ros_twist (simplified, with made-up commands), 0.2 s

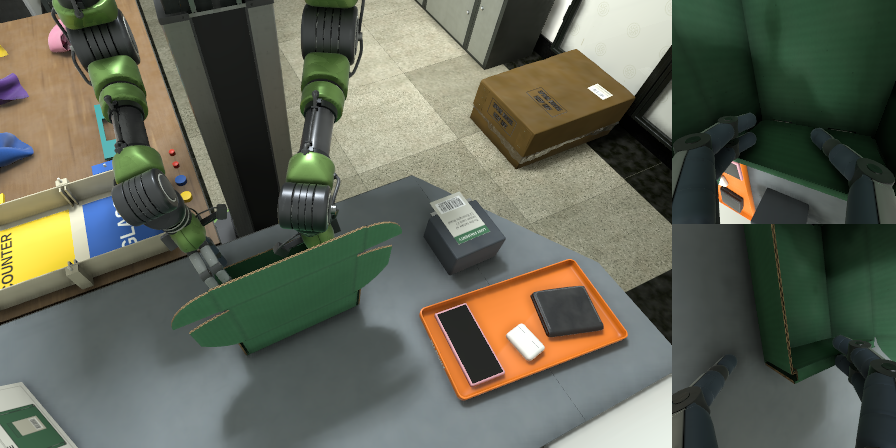R 424 -142 58, 49 30 -82, 85 4 53, 106, tips 0 -61 145, 12 60 147, -12 63 145. L 496 66 53, 36 16 -92, -93 7 -35, 60, tips 0 39 146, 12 -38 147, -12 -38 146. Base. Camera 861 -61 821, -52 18 -84, 34 94 0

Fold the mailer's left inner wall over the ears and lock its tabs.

right_twist: {linear: {x: 0.000, y: -0.002, z: 0.000}, angular: {x: 0.00, y: 0.00, z: 0.00}}
right_gripper: {position: 0.091}
right_thumb: {thumb_x: 0.000, thumb_y: 0.000, thumb_z: 0.000}
right_index: {index_x: 0.000, index_y: 0.000, index_z: 0.000}
right_middle: {middle_x: 0.000, middle_y: 0.000, middle_z: 0.000}
left_twist: {linear: {x: 0.003, y: -0.004, z: -0.038}, angular: {x: 0.00, y: 0.00, z: 0.00}}
left_gripper: {position: 0.065}
left_thumb: {thumb_x: 0.000, thumb_y: 0.000, thumb_z: 0.000}
left_index: {index_x: 0.000, index_y: 0.000, index_z: 0.000}
left_middle: {middle_x: 0.000, middle_y: 0.000, middle_z: 0.000}
cmd_vel: {linear: {x: 0.000, y: 0.000}, angular: {z: 0.00}}
